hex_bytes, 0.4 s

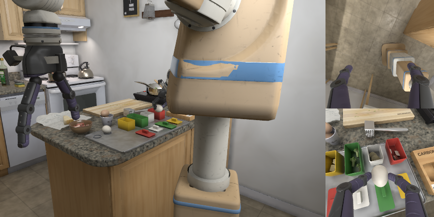R -16 354 1318, -34 82 46, 81 0 59, 34, tips 0 -26 146, 0 25 146. L -209 155 436, 0 100 0, 23 0 97, 126, tips 0 75 146, 0 -74 147. Base. Camera 1376, 0 27 96, 100 -1 0

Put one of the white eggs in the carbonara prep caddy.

7D2C7F7EF7EF80B840D87800800800800800800804804800800800800000800800800800800800800800800
